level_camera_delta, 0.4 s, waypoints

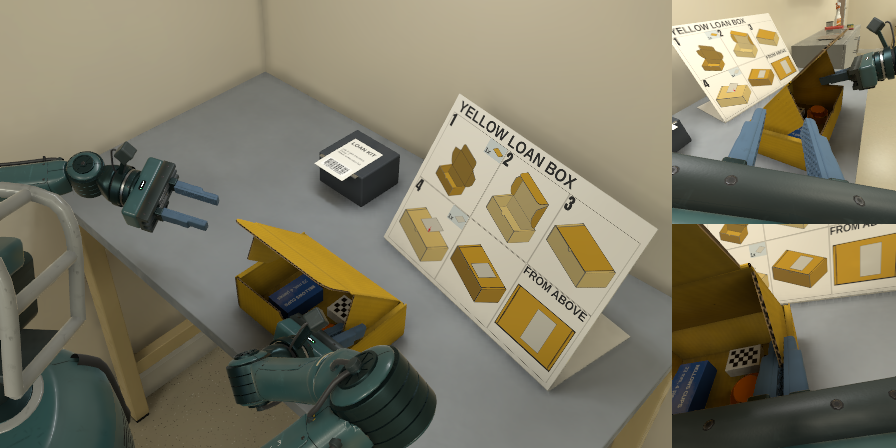R 30 913 768, 66 33 67, 71 0 -70, 3. L -210 837 952, 95 14 -28, -31 34 -89, 38. Base. Camera 1006, 0 67 74, 100 0 0

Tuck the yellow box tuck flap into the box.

R501502500499500500501 L509476500522537476500 B500500500
